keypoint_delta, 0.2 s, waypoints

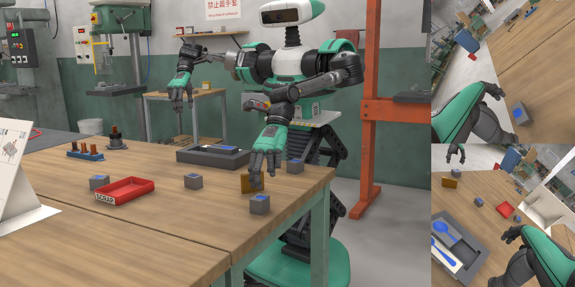R -130 246 1544, 5 100 -2, -42 0 -91, 78, tips 15 0 124, 24 93 125, 6 93 125, -10 40 66, -21 40 59. L 107 351 997, 1 100 0, 53 0 85, 79, tips 15 0 125, 24 -93 126, 7 -94 126, -10 -40 66, -22 -39 60. Base. Camera 444, -1 25 97, 100 5 0

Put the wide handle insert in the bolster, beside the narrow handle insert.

R555500465519500494505499490t500500500i500500500m500501500r500500500l500500500 L501508500502500504497499496t500500500i500500500m500500500r500500500l500500500 B500500500
